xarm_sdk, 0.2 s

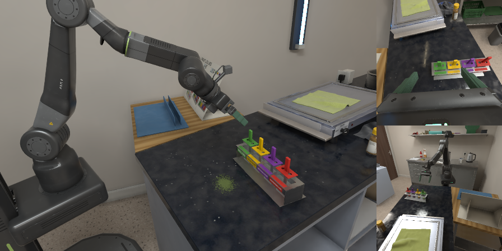R 584 -382 1020, 62 -23 -75, -35 -94 0, 110. Base. Camera 4 -862 1366, 55 70 -45, 76 -64 -8
arm.set_servo_cartesian([583.8, -382.2, 1020.2, -179.7, -41.0, -20.9])
arm.set_gripper_position(850)
base.move(0.0, 0.0, 0.0)

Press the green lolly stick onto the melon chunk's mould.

finish()
